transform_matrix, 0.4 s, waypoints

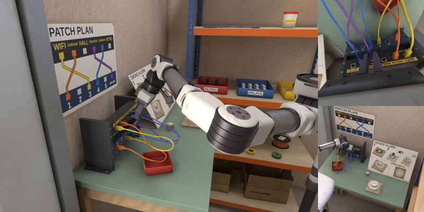R 822 34 1064, 44 3 -90, -7 100 0, 12. Camera 476 733 1407, 32 -87 -37, -94 -35 0
matrix: -0.894 -0.068 0.442 0.822 -0.061 0.998 0.032 0.034 -0.443 0.002 -0.896 1.064; gripper: 0.012

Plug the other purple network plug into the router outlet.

matrix: -0.894 -0.068 0.443 0.834 -0.060 0.998 0.032 0.034 -0.444 0.002 -0.896 1.064; gripper: 0.000
